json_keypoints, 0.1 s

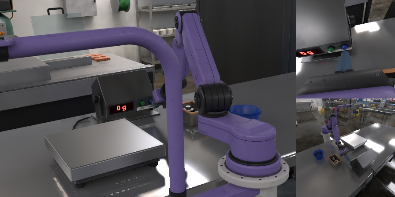R 670 -98 60, 83 1 -56, 1 -100 0, 0. Camera -648 597 521, 86 -43 -28, -46 -88 -6
{"arm": {"points": [571.1, -98.7, 127.7, 670.3, -87.9, 60.3, 670.5, -107.9, 60.2]}}

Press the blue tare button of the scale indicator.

{"arm": {"points": [583.4, -99.6, 127.8, 682.5, -88.7, 60.3, 682.6, -108.9, 60.3]}}
